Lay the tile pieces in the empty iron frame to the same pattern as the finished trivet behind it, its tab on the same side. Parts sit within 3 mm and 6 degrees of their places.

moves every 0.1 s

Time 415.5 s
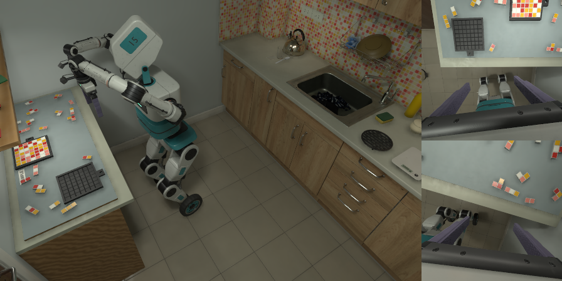C546 R301768618500600500437500577128e335718683 L351735529500600500437500577128e417684497

hold
R500497500 L500497500
R500491500e500491500 L500491500e500491500
R500483500e500483500 L500483500e500482500
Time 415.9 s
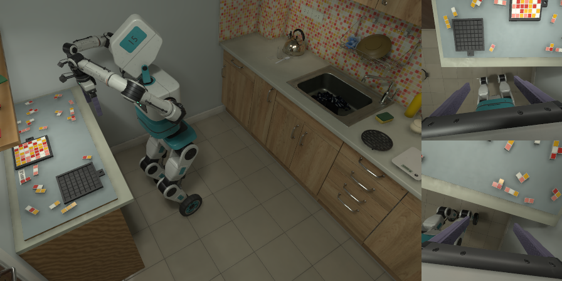C546 R300765618500600500437500577128e335716683 L351732529500600500437500577128e417683497

R500477500e500477500 L500477500e500478500
R500474500e501475499 L500474500e500478501
R500476500e501477500 L500476500e500479501
R500480500e500480500 L500480500e500480500
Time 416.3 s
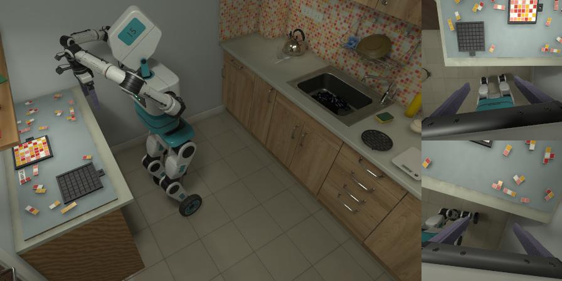C546 R301754618500600500437500577128e335706682 L351722529500600500437500577128e417673497

R500482500e499482500 L500482500e500480499
R500486500e499484501 L500486500e500480498
R500493500 L500493500e500488498
hold
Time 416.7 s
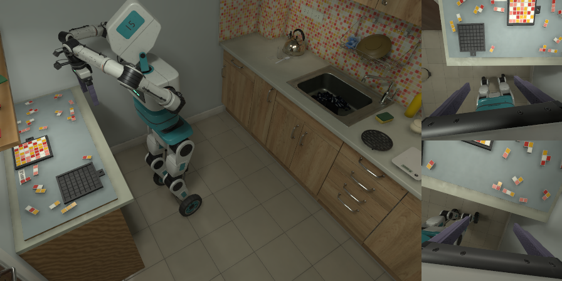C546 R301749618500600500436500577128e335699683 L351717529500600500437500577128e417666497

hold
hold
hold
hold
B507500505
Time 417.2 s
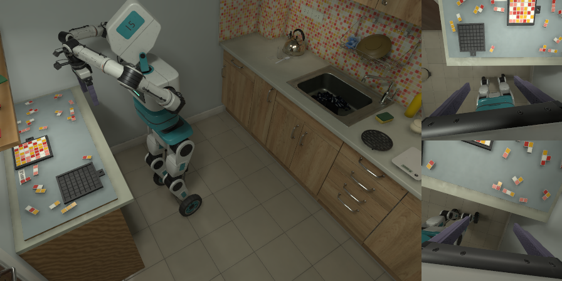C546 R300749618500600500436500577128e335700683 L351717529500600500437500577128e417666497

B521500515
B537501527
R497501496 B548502535
L498501496 B555502540
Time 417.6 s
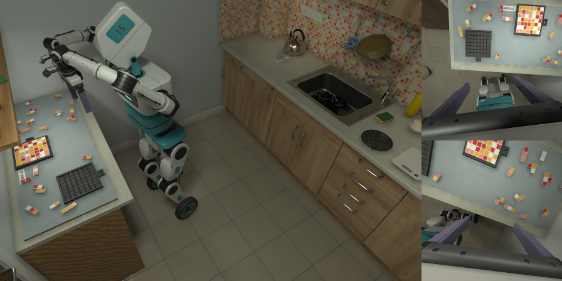C546 R285749596500600500430500571128e318700667 L343717512500600500430500572128e413666487

B556502541
B552502538
B543501532
B530501523
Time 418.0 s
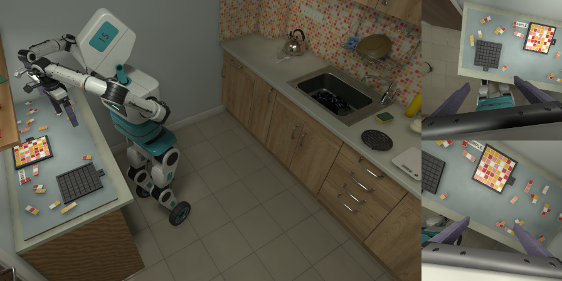C546 R269749566500600500423500563128e292699638 L336717488500600500423500564128e407666471

B514500511
R502499503
hold
L500499502
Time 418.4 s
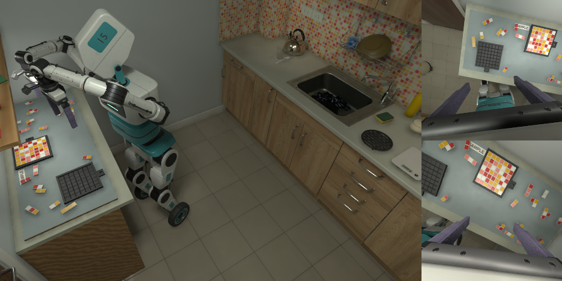C546 R268749564500600500422500563128e289699634 L336717487500600500422500563128e407666468

hold
hold
hold
R499504506500500500460e505500506
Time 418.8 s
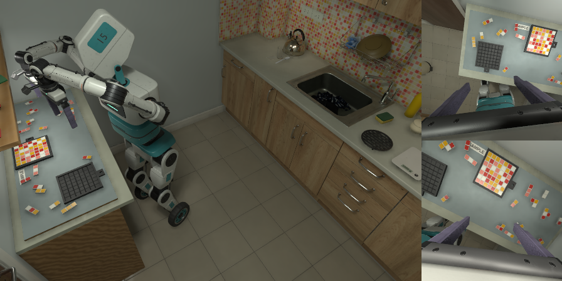C546 R268749564500600500422500563128e289700634 L336717487500600500422500563128e407666468

R497509513500501500460e512497511
R496516522500502500460e523491518
R495521531500502500460e530489522
R493526540500503500465e534492523
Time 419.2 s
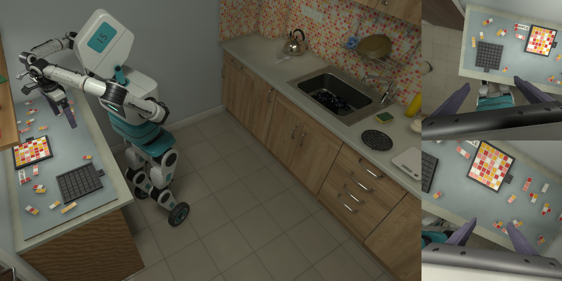C546 R266757575500600499424501565088e298697641 L335717487500600500422500563128e406666468

R491532546500504500500e537494523
R490536550501504500500
R491536552501504500500
R491536552501504500500
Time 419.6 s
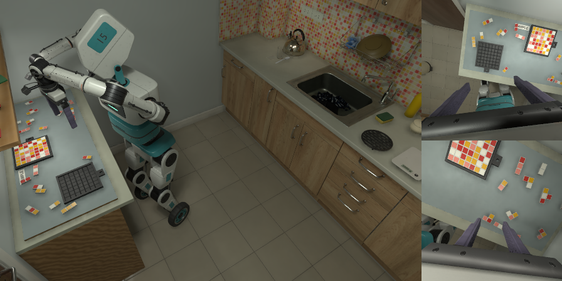C546 R262772597500600499428501569063e313695649 L335717487500600500422500563128e406666468

R491536552501504501500
R491536552501504501500
R491536551501504500500
R491536551501504500500
